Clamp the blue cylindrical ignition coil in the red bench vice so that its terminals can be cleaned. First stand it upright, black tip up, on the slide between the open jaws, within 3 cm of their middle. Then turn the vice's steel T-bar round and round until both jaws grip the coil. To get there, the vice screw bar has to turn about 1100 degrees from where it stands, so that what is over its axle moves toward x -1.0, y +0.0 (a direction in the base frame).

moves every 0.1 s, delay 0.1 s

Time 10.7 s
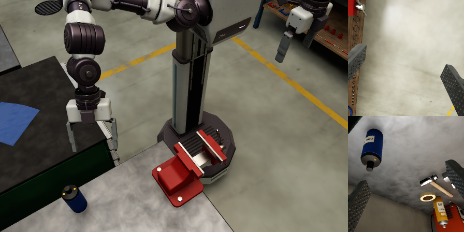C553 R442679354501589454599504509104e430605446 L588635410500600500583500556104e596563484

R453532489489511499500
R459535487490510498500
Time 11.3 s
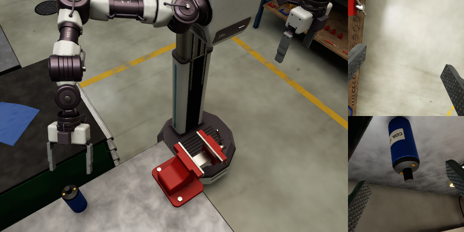C553 R422700346494579439600500490104e424620448 L588635410500600500583500556104e596563484

R499499502
hold
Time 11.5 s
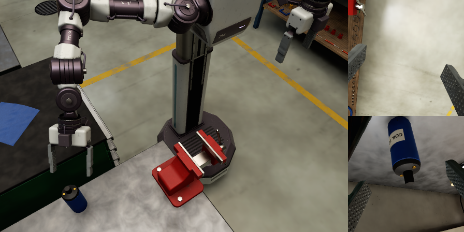C553 R422700345494579439600500490104e424620448 L588635410500600500583500556104e596563484

hold
hold
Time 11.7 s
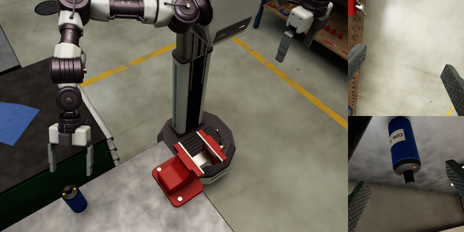C553 R422700346494579439600500490104e424620448 L588635411500600500583500556104e596563484

hold
hold
